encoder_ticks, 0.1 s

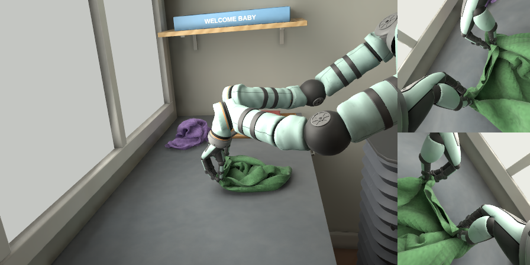R joints 57 13 -28 64 55 -96 49, 601 -69 831, -24 -6 -97, 94 24 -25, 0, tips 10 35 104, 19 44 106, 4 50 104. L joints 65 23 -49 63 72 -83 47, 601 69 831, -23 9 -97, -90 37 25, 0, tips 14 -35 105, 17 -46 105, 3 -38 106. Torso joints 250. Base. Camera 438 987 1290, 21 -92 -32, -98 -19 -9
2696,2192,1732,2772,2678,961,2607,0,10,35,104,19,44,106,4,50,104,2784,2308,1493,2764,2867,1098,2577,0,14,-35,105,17,-46,105,3,-38,106,250,0,0,2048

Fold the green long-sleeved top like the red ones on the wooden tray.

2743,2171,1730,2647,2679,1014,2552,0,16,60,91,16,24,96,4,45,102,2815,2262,1494,2638,2878,1126,2508,0,16,-62,90,16,-29,97,4,-28,99,250,0,0,2048
